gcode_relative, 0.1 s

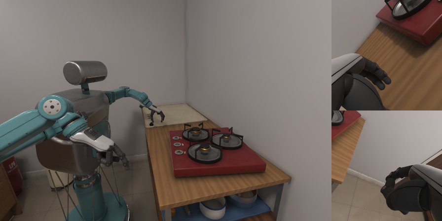R 403 -440 233, 0 0 -100, 99 -17 0, 0, tips 32 78 95, 29 110 121, 5 40 64. L 461 339 91, 0 0 -100, -100 -4 0, 55, tips 15 -12 125, 21 -82 126, 4 -82 126. Base. Camera 626 -828 529, -7 95 -29, 100 6 -5

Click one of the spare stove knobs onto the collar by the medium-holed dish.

T2 G91 G1 X-12.2 Y20.0 Z-3.7 A0.1 B0.0 C3.7 S54.6
